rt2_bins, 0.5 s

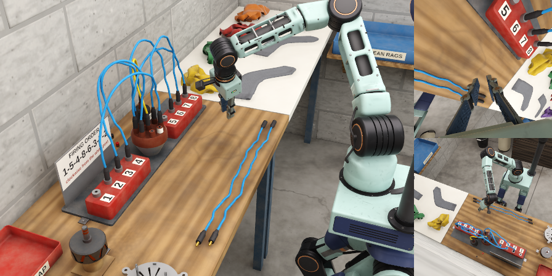R 506 -167 124, 10 -39 -91, 78 -54 32, 23. Base. Camera 52 1094 924, 32 -76 -56, -93 -38 -2

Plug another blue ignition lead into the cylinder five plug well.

0 90 89 114 90 175 167 212 128 128 128
